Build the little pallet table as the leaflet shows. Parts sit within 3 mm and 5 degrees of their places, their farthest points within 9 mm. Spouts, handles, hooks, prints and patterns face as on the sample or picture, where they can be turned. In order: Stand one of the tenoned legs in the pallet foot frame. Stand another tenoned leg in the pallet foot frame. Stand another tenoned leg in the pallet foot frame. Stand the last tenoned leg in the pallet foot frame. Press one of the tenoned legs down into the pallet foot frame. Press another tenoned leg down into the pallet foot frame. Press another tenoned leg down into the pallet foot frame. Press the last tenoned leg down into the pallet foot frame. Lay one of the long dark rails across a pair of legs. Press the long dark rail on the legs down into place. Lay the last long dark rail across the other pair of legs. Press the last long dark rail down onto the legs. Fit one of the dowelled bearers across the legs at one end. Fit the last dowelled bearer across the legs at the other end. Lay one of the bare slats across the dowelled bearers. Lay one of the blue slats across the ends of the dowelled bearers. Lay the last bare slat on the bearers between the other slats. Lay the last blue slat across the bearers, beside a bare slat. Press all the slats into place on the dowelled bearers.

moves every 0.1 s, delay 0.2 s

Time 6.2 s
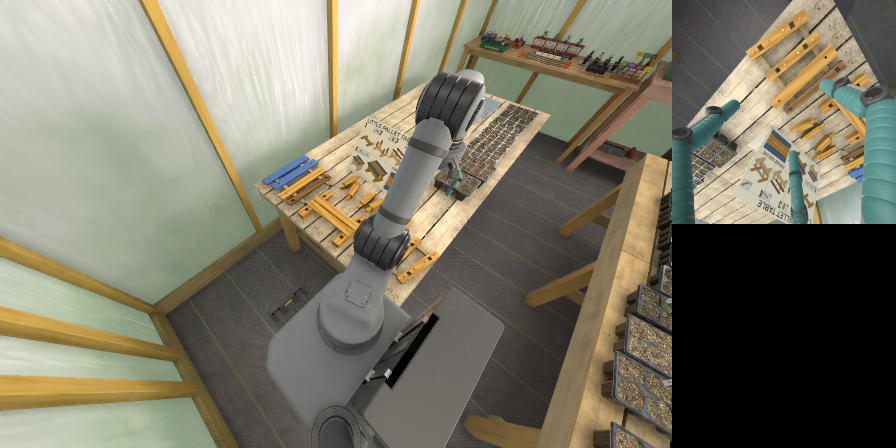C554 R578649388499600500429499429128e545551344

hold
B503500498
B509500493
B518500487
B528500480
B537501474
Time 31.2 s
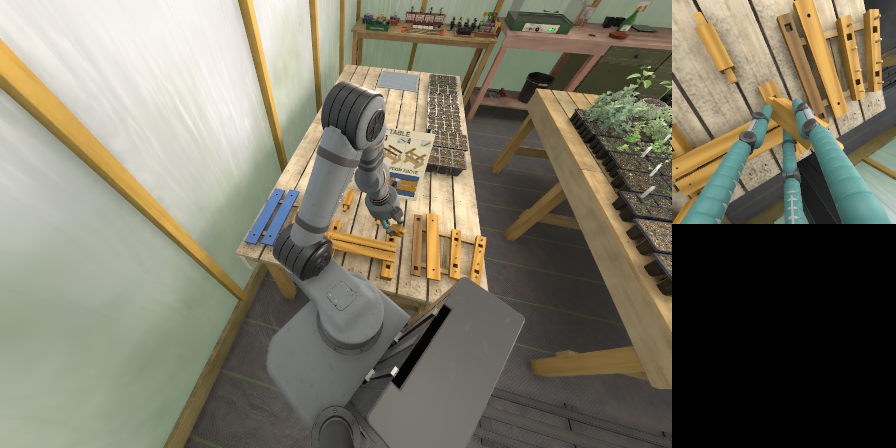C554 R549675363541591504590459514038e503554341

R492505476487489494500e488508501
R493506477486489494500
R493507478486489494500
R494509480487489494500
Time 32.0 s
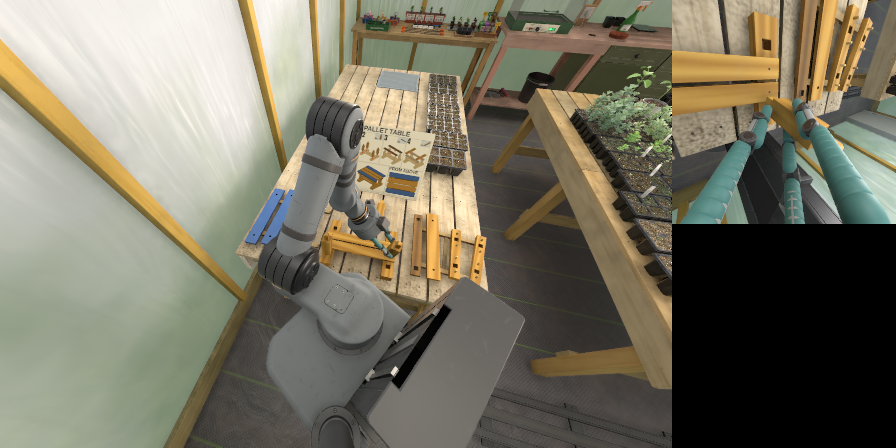C554 R543680344558581486570460559038e495563347

R499508495491493496500
R500505498495495498500
R500503500498498499500
R500501499
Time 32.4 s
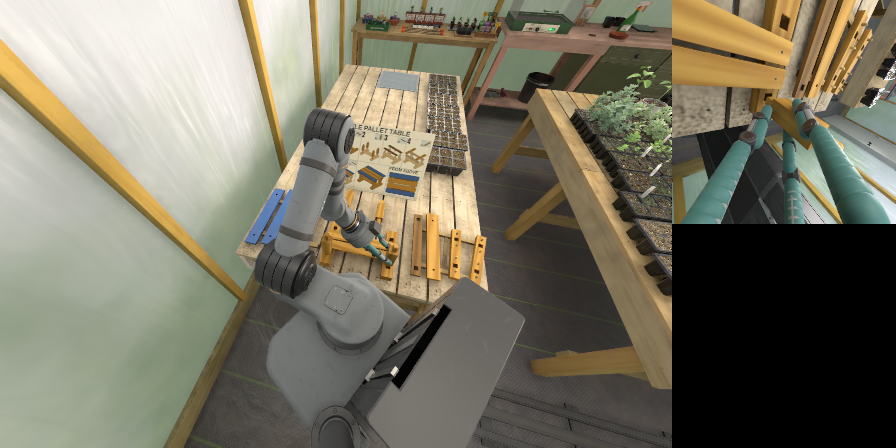C554 R542684341565574482559466574038e493571353

R500500500500500500500
hold
hold
hold
hold
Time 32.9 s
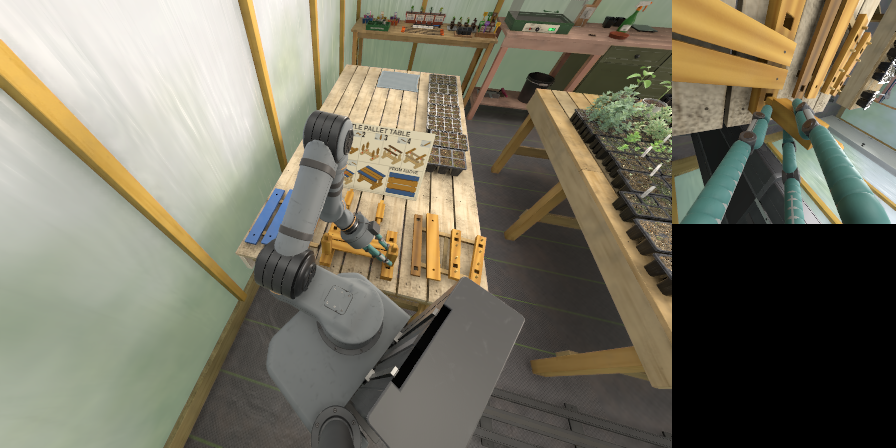C554 R542685341565574482558467575038e493571353

R502501500499500499500
R504502499499499497500
R503504500
R500505500
R500506500
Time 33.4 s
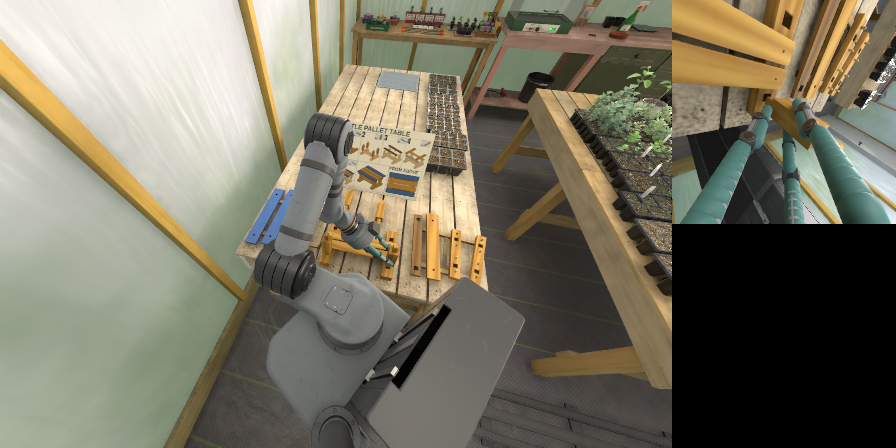C554 R543686340567572482556466575038e493574354

R500506500
R500506500
R500505500
Re493504486
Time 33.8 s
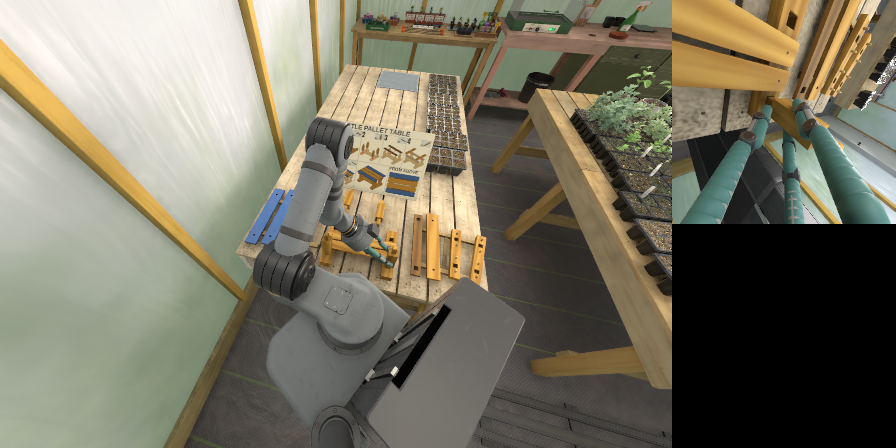C554 R543688341567572482556466576038e493576355

Re493503484
Re495502487
hold
Re495502487
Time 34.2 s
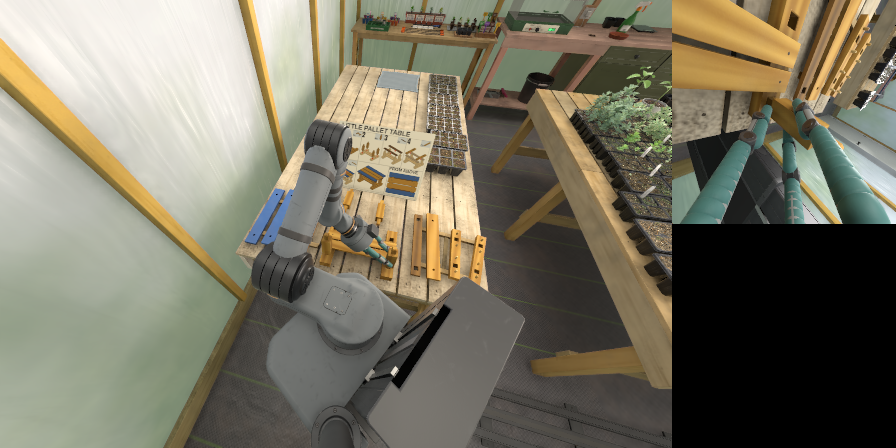C554 R543689341568571482556466576038e493577355

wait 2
R500501500500500500519
Re496500487
R500500500
Re498498491
Re499499495
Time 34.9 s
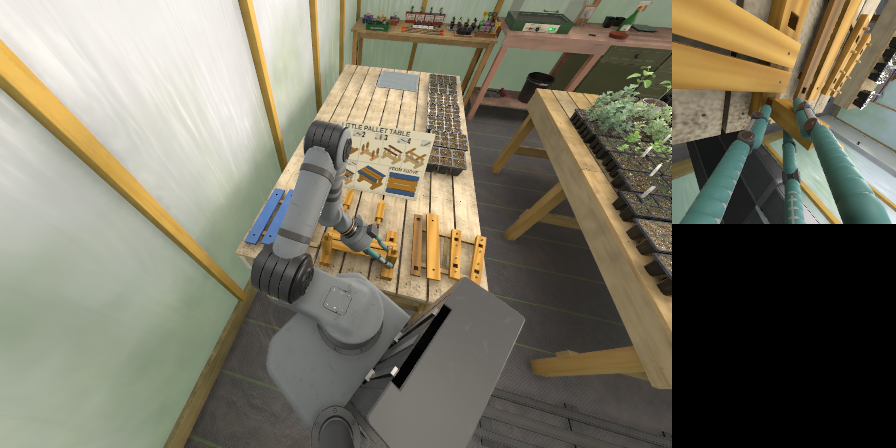C554 R543689341568571482556466576047e492577353

hold
hold
hold
R495495501
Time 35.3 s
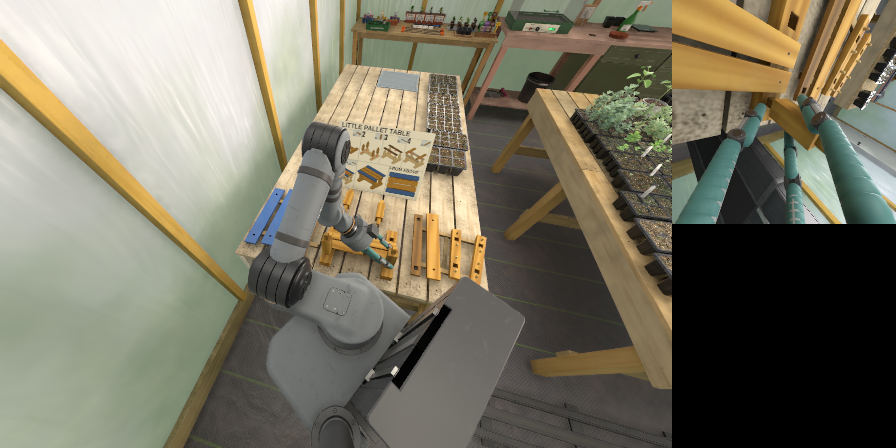C554 R543688341568571482556466576057e492576352

R489489503500501501500
R481481506503503502500
R476476509506505504500
R479478511509508506500
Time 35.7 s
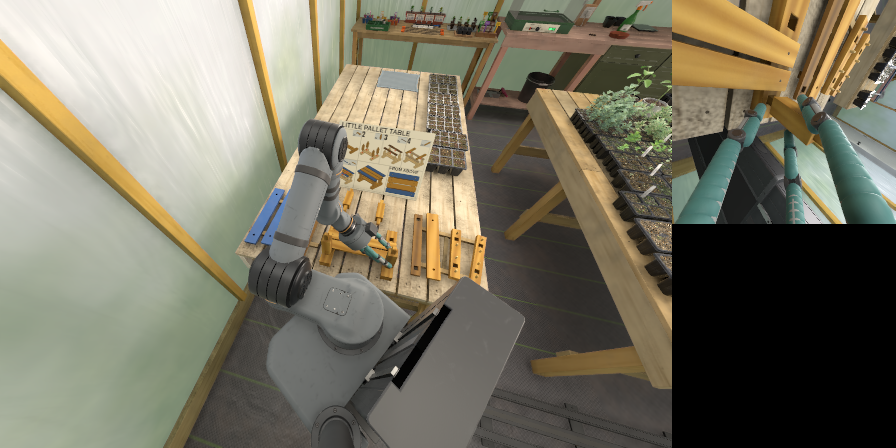C554 R541686341567572482556466575057e489574351

R485484513512510507500
R490489517513511508500
R492491519513511509500
R495494521513511508500
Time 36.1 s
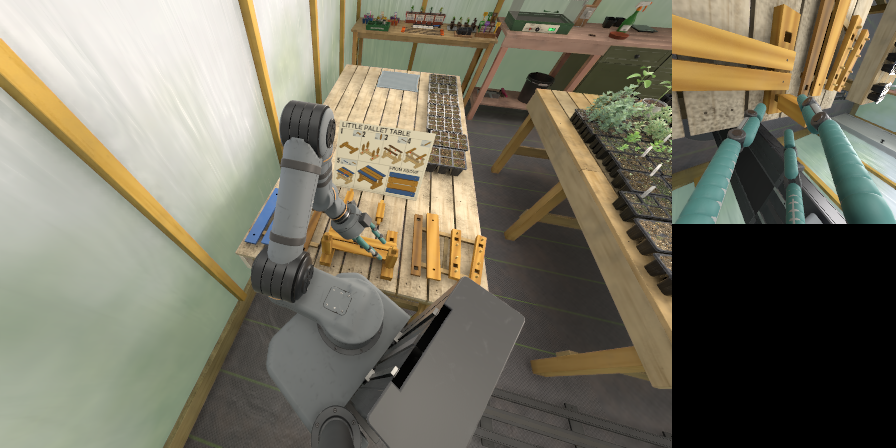C554 R531676347559580486568461561057e484559343

R498496522513511508500
R500498523514511508500
R501500524514511508500
R503502524514510508500
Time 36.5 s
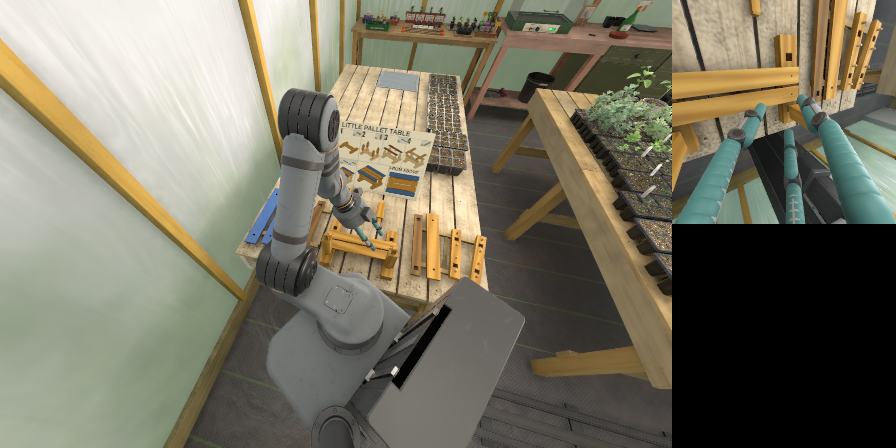C554 R530674356547588494582460541057e487554339

R505503525513510508500
R506503525513511508500
R506504525514511508500
R507506525514510508500
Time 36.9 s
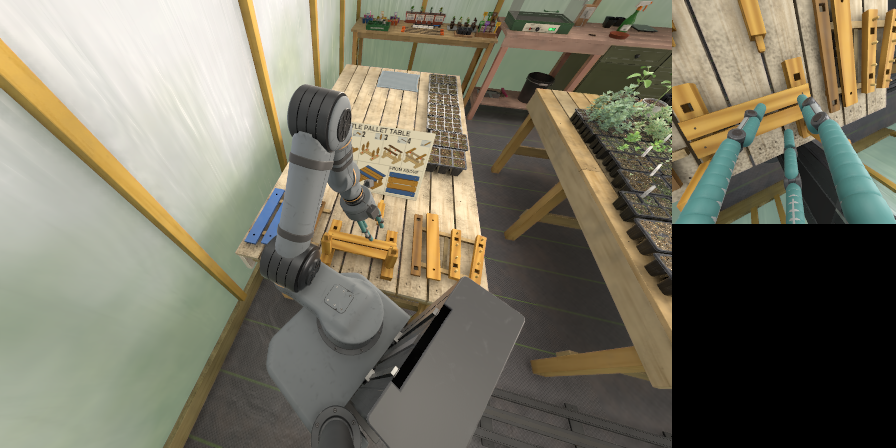C554 R531675367536593505591464518057e493553339

R508506524514510508500
R509507524514511508500
R509507524514511508500
R509507524514510508500
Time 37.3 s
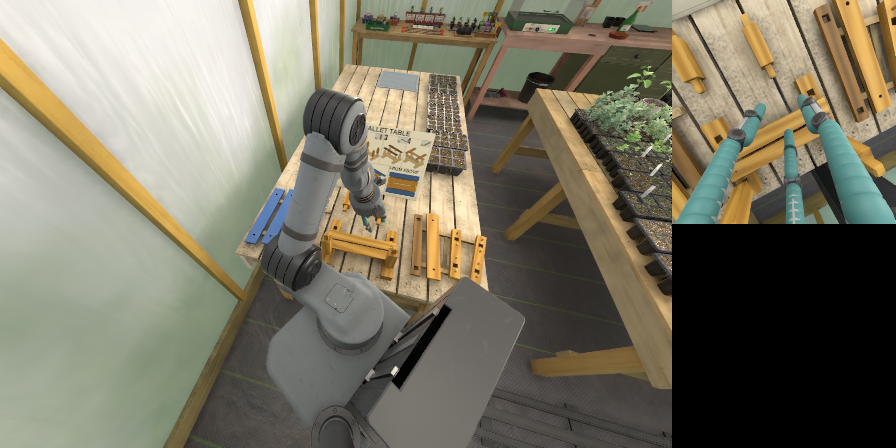C554 R534678377527594520596473496057e499557339

R510507524514510508500
R510508523513511508500
R510509522513511508500
R510509522514510507500
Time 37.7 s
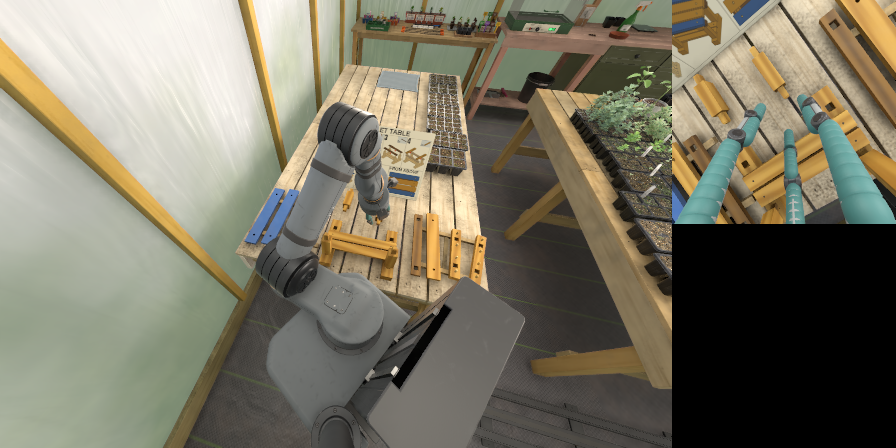C554 R539681388520592535596488476057e505564339

R510509521514510507500e512520498
R510509519514511508500e514520500
R511509519514511508500
R509509518514511507500
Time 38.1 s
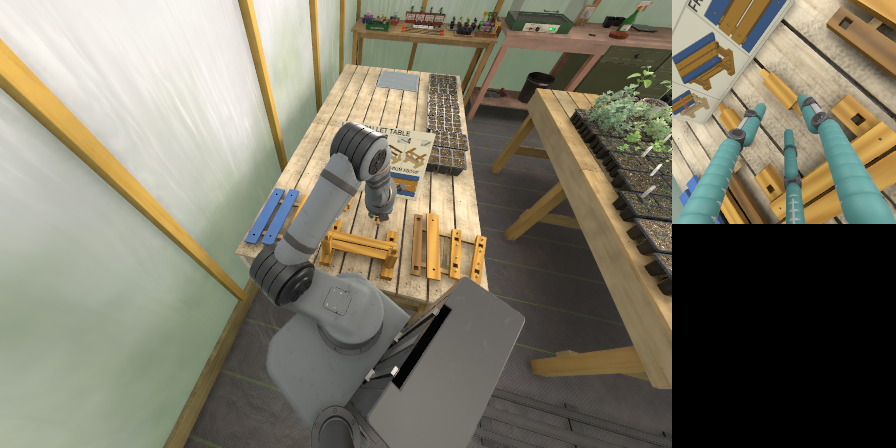C554 R543686397517585549592505460057e511573339

R508509516514511507500
R507509513513510507500
R506508510512509507500
R503506505509507505500
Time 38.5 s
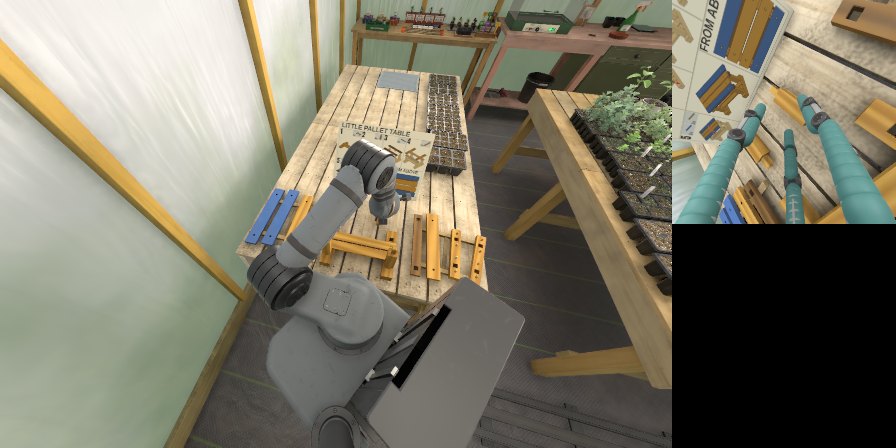C554 R547690405517575563582524449057e515583339

R501503502506504503500
R500501500503502502500
R500501500
hold
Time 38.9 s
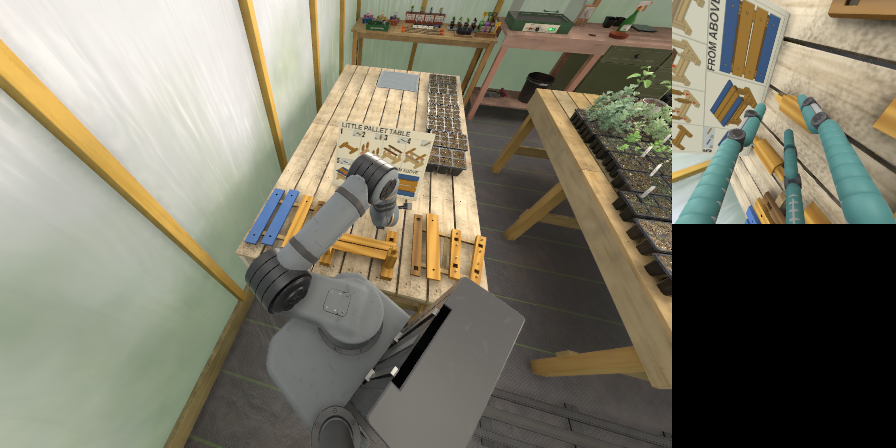C554 R549692407518569570575536445057e517587338

hold
hold
hold
hold
R498505500
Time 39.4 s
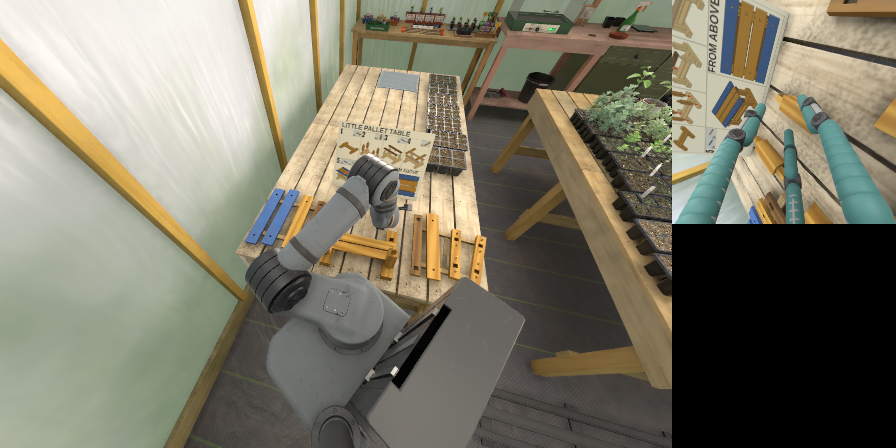C554 R548692407518569570575537445057e517588338

R497510501
R497513501499500500500
R499514500
R500514500
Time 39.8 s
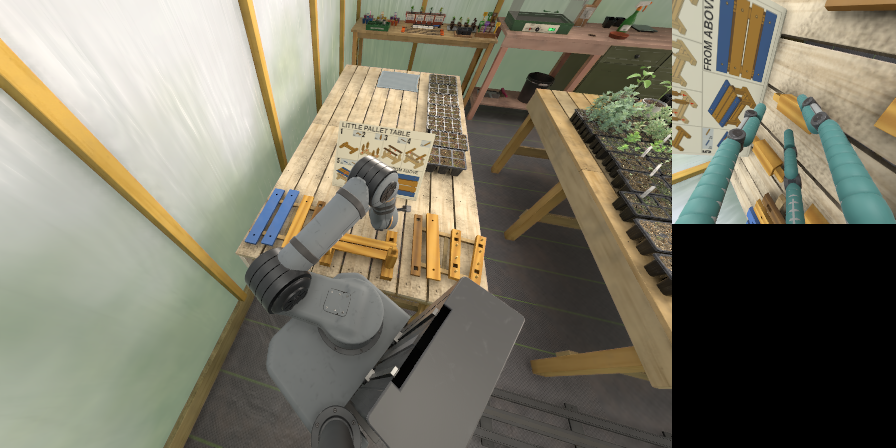C554 R547696407518569570575536445057e517590339

R500514499
R500511500
R501509500500501500472
R500506500
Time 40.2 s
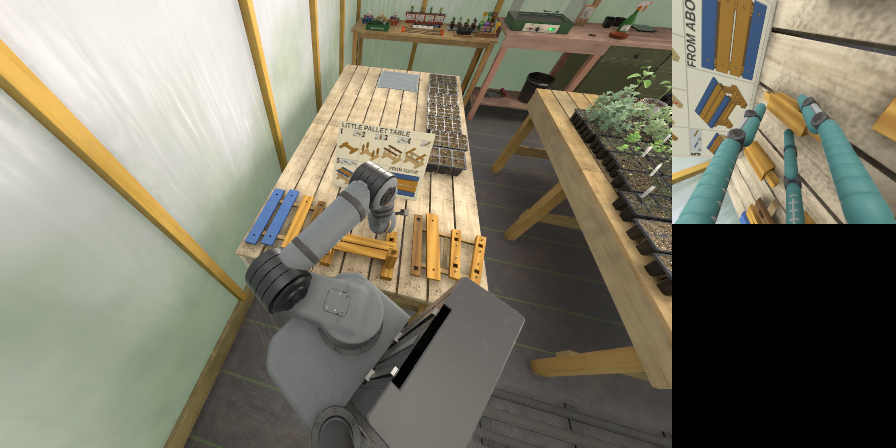C554 R547701407518569570575536445057e518594340

R500504499
R500501500
hold
R500500500
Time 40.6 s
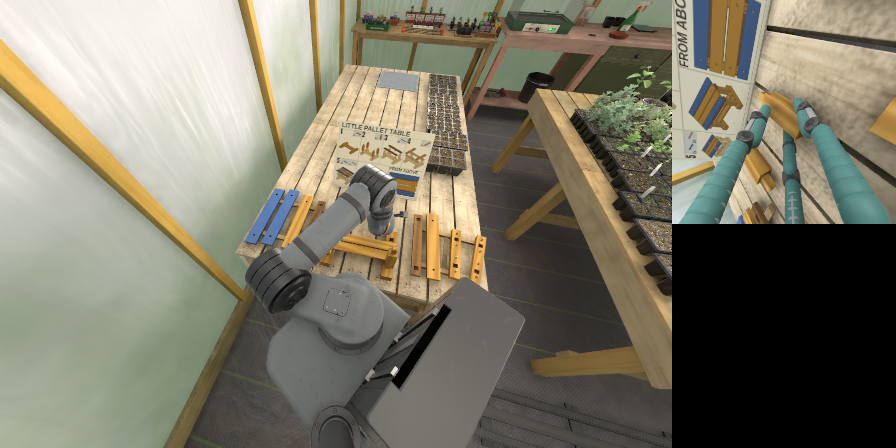C554 R547704407518569570575536444039e518597341

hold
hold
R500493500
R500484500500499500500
